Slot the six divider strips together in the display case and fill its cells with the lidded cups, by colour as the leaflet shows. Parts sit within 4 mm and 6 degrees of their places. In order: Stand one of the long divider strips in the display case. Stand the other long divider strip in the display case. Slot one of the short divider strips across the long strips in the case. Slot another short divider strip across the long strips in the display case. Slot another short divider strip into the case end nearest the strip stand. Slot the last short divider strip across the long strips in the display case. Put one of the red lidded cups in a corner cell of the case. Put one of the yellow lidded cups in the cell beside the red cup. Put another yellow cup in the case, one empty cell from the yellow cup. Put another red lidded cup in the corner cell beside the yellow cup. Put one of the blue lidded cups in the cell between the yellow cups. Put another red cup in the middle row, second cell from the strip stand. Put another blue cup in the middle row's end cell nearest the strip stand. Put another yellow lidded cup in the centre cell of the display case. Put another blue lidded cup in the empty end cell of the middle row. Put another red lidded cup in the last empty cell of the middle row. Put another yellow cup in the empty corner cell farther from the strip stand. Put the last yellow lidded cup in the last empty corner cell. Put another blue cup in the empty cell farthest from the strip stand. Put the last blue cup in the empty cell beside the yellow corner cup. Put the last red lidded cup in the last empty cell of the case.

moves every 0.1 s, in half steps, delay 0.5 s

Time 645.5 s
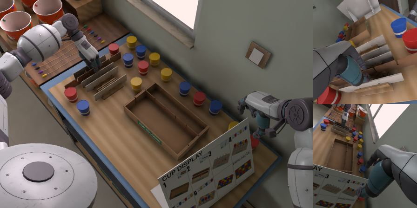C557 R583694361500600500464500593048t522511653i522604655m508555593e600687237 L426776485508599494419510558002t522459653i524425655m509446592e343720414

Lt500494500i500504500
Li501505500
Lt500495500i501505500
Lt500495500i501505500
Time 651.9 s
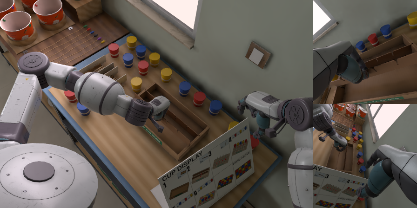C557 R583694361499600500464500593048t522511653i522604655m508555593e600688237 L512766407505599509445511417000t521450653i525433654m509445579e388710425

L500528500e498514499
Lt503484494
hold
L500502500
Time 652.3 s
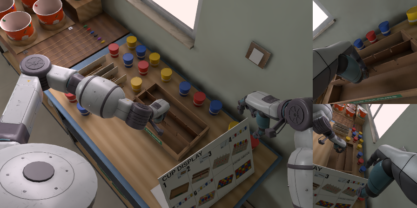C557 R583694361500600500464500593048t522511653i522604655m508555593e600687237 L513772406505599510445511417000t521450653i525433654m509445579e388713425

hold
hold
L500500500t502492497i502509497
L500498500t500501500i500501500
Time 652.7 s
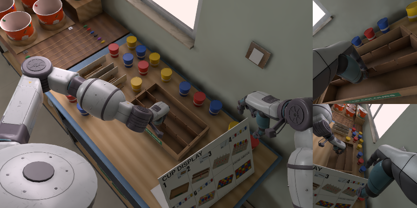C557 R583694361500600500464500593048t522511653i522604655m508555593e600687237 L513777406505599510445511417000t521450653i525433654m509445579e389716424

Li500499500
hold
Lt500500499i500499500
L500494500t500501500
L500474500t500505500i499496499m500500501
L498450501500504500500t500507500i499494499m500500502
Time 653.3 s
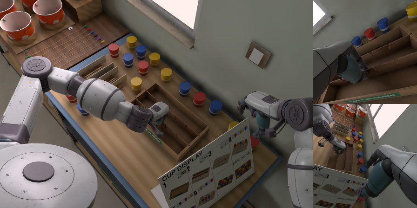C557 R583694361500600500464500593048t522511653i522604655m508555593e600687237 L512776406505599510445511417000t521451653i525432655m509445579e388716424

L489434510500518500500t500505500i499495500m500501509e462458503
L475434518498532499500m500501506e428452500
L458444535498540499500t500501501i500500501m500503506e398456494
L445462544498542499500m500501505
